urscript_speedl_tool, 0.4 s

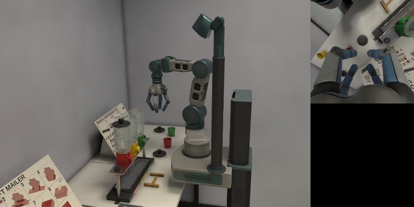R -3 540 1764, 0 100 0, -96 0 26, 46, tips 0 -33 158, 32 0 158, 0 32 157, -33 0 157. Base. Camera 851, -1 28 96, 100 4 0

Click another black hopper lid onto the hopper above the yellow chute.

speedl(in_tool([-0.001, -0.001, 0.160, 0.00, 0.00, 0.00]), a=5)
rq_move(182)
set_thumb([0.000, 0.000, 0.000])
set_index([0.000, 0.000, 0.000])
set_middle([0.000, 0.000, 0.000])
set_ring([0.000, 0.000, 0.000])
set_base([0.000, 0.000, 0.000])
